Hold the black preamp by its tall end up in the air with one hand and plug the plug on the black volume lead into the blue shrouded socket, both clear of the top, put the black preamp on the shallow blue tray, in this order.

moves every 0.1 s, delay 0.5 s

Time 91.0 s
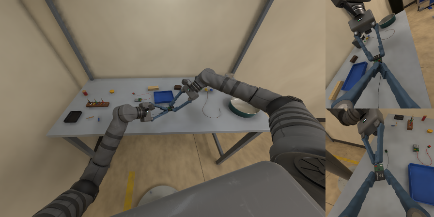C547 R516626365431569477458488590029e616576317 L507625360577544546511562422000e424632261

L491499496
L492499497
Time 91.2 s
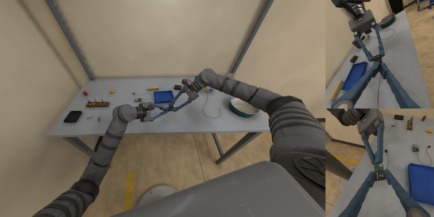C547 R515626364431568477458488590029e616576317 L506625359577544546511562422000e424632260

L494499498
L496500499
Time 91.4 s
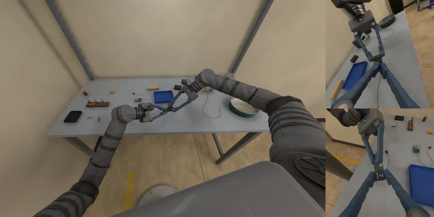C547 R514626363430568476458488590029e615576317 L505625358577544546511562422000e424633259

hold
L499500500
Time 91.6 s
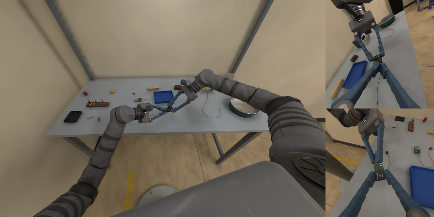C547 R513626363430568476457488590029e615577317 L504625358577544546511562422000e423633259

hold
hold
